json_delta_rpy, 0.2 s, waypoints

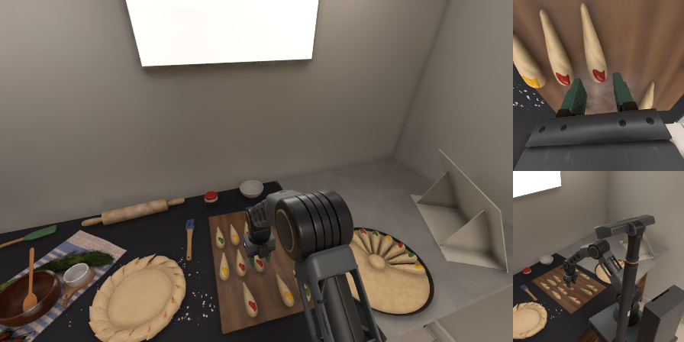R 528 105 65, -1 -1 -100, 24 -97 0, 44. Base. Camera 29 159 739, 84 -8 -54, -9 -100 0

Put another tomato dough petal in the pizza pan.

{"arm": {"position": {"x": 0.2, "y": 2.0, "z": -0.1}, "rotation": {"roll": 0.3, "pitch": -0.1, "yaw": 0.2}}, "base": {"forward": 0.1, "left": 0.0, "turn_left": 0.0}}
